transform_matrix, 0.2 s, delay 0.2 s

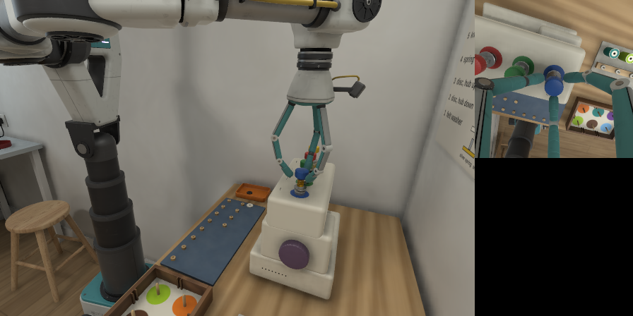R 644 -175 282, 0 0 -100, -43 -90 0, 33, tips 0 -23 199, 20 12 199, -20 11 200. Base. Camera 615 -671 500, -20 91 -36, 98 22 1
matrix: 0.905 -0.426 -0.002 0.644 -0.426 -0.905 0.002 -0.175 -0.002 -0.001 -1.000 0.282; gripper: 0.033; thumb: 0.000 -0.023 0.199; index: 0.020 0.012 0.199; middle: -0.020 0.011 0.200
base: 0.000 0.000 0.000

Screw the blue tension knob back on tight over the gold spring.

matrix: 0.841 0.540 -0.003 0.644 0.540 -0.841 0.002 -0.176 -0.002 -0.003 -1.000 0.281; thumb: 0.000 -0.022 0.199
